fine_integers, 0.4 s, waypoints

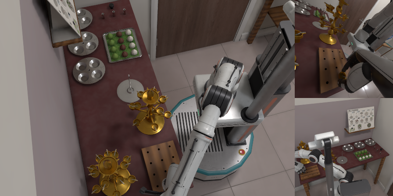R 380 451 62, 6 -6 -100, -47 -88 2, 14, tips 21 41 177, 22 90 178, 9 62 90, -14 59 80, -31 59 73. Base. Camera 497 718 1358, -3 -47 -88, -100 7 0
37960,45133,6208,30024,-7545,1200,1377,2130,4087,17659,2199,8980,17750,931,6209,9000,-1390,5909,8038,-3097,5911,7272,0,0,0

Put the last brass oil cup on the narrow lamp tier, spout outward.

39466,40950,10539,28887,-10823,1147,10,2230,5091,17429,2306,8129,17519,931,6378,8939,-1449,6025,7980,-3032,5884,7274,-1,6,1
